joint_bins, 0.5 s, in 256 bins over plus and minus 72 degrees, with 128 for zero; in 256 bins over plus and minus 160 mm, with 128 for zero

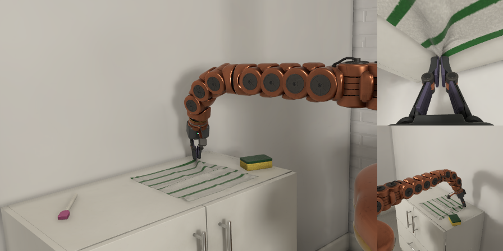R joints -61 30 3 0 -15 24 41, 573 636 32, 38 11 -92, -26 96 0, 2. Torso joints 592. Camera -960 518 449, 98 9 -20, 8 -100 -5

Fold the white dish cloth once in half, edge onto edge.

128 127 128 129 128 128 128 14 128
